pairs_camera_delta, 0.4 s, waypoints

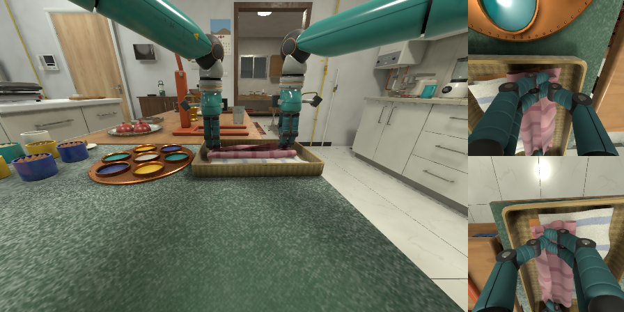R 149 -42 472, 1 90 43, 1 43 -90, 0, tips 0 -3 142, 12 5 144, -12 6 144. L -59 -33 475, 0 90 43, 0 -43 90, 0, tips 0 -2 140, 12 -3 145, -12 2 142. Base. Head 0 22. Camera 180, 0 -93 -38

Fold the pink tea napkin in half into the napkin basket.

R: position x=+0 y=+12 z=-11 rotation rx=-0.9 ry=+0.1 rz=+0.0 thumb thumb_x=+0 thumb_y=+23 thumb_z=-17 index index_x=+0 index_y=-19 index_z=-10 middle middle_x=+0 middle_y=-21 middle_z=-11 | L: position x=+0 y=+5 z=-5 rotation rx=-0.8 ry=+0.0 rz=+0.0 grip=+1 thumb thumb_x=+0 thumb_y=-20 thumb_z=-15 index index_x=+0 index_y=+21 index_z=-12 middle middle_x=+0 middle_y=+16 middle_z=-9 | base forward=+0 left=+0 turn_left=+0.0 | head pan=+0.1 tilt=-0.1
